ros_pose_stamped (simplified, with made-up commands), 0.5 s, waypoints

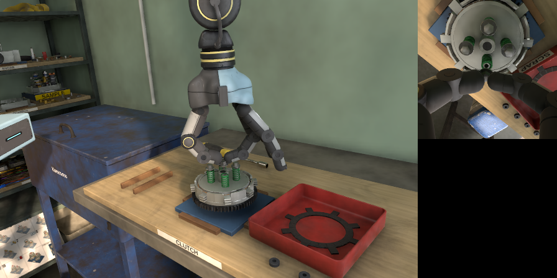R 704 -26 132, 0 -1 -100, 99 11 0, 3, tips 0 -16 158, 30 101 173, 0 10 160, -30 100 173. Camera 723 -590 371, -7 94 -32, 100 5 -7
pose: {position: {x: 0.7042, y: -0.0259, z: 0.1325}, orientation: {x: 0.665, y: 0.746, z: -0.002, w: 0.002}}
gripper: {position: 0.0026}
thumb: {thumb_x: 0.0000, thumb_y: -0.0157, thumb_z: 0.1582}
index: {index_x: 0.0303, index_y: 0.1012, index_z: 0.1729}
middle: {middle_x: 0.0000, middle_y: 0.0103, middle_z: 0.1602}
ring: {ring_x: -0.0303, ring_y: 0.0996, ring_z: 0.1734}

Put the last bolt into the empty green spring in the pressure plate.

pose: {position: {x: 0.7047, y: -0.0244, z: 0.1206}, orientation: {x: 0.665, y: 0.746, z: -0.002, w: 0.002}}
gripper: {position: 0.0000}
thumb: {thumb_x: 0.0000, thumb_y: -0.0123, thumb_z: 0.1562}
index: {index_x: 0.0303, index_y: 0.1017, index_z: 0.1729}
middle: {middle_x: 0.0000, middle_y: 0.0057, middle_z: 0.1579}
ring: {ring_x: -0.0303, ring_y: 0.0997, ring_z: 0.1733}
